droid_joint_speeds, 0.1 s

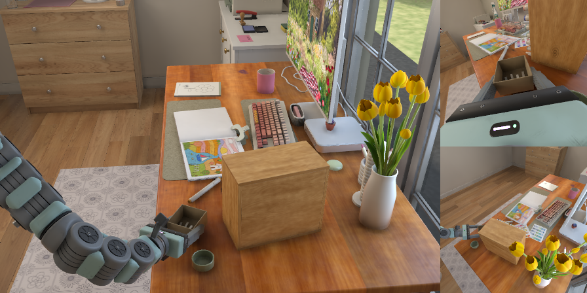R joints 33 7 -12 9 43 -29 58, 527 271 36, 4 94 -35, 100 -4 1, 79. Torso joints 401. Base. Camera 965 -539 838, -32 79 -52, 93 37 -1

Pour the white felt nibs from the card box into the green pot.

[-0.19, -0.12, -0.02, 0.36, -0.24, -0.16, 0.25, 0.29, 0.000, 0.000, 0.000, 0.00]
